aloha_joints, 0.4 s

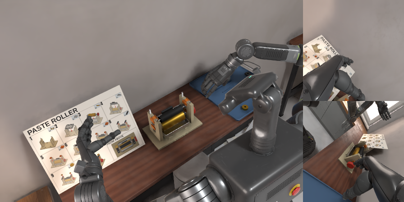R joints 119 64 -98 114 119 -60 -53, 440 -187 154, 32 0 -95, -7 100 -2, 93, tips 15 -6 125, 21 102 125, 4 101 126, -12 101 121, -27 98 106. L joints 37 38 54 129 87 -92 86, 354 366 361, 47 -88 6, -88 -47 -3, 96, tips 15 12 123, 21 -106 124, 4 -106 125, -13 -107 122, -28 -104 102. Torso joints 226. Base. Camera -253 456 1002, 66 -30 -69, -51 -85 -11
[0.646, 0.655, 0.936, 2.250, 1.512, -1.602, 1.507, 1.00, 0.015, 0.012, 0.123, 0.021, -0.106, 0.124, 0.004, -0.106, 0.125, -0.013, -0.107, 0.122, -0.028, -0.104, 0.102, 2.080, 1.111, -1.713, 1.983, 2.077, -1.054, -0.926, 0.97, 0.015, -0.006, 0.125, 0.021, 0.102, 0.125, 0.004, 0.101, 0.126, -0.012, 0.101, 0.121, -0.027, 0.098, 0.106, 0.226, 0.000, 0.000, 0.000]

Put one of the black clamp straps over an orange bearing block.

[0.646, 0.655, 0.936, 2.251, 1.512, -1.602, 1.508, 1.00, 0.015, 0.012, 0.123, 0.021, -0.106, 0.124, 0.004, -0.106, 0.125, -0.013, -0.107, 0.122, -0.028, -0.104, 0.102, 1.996, 1.360, -1.680, 1.927, 2.174, -1.254, -1.212, 0.99, 0.015, -0.009, 0.125, 0.021, 0.102, 0.126, 0.004, 0.102, 0.125, -0.012, 0.103, 0.121, -0.028, 0.102, 0.103, 0.226, 0.000, 0.000, 0.000]
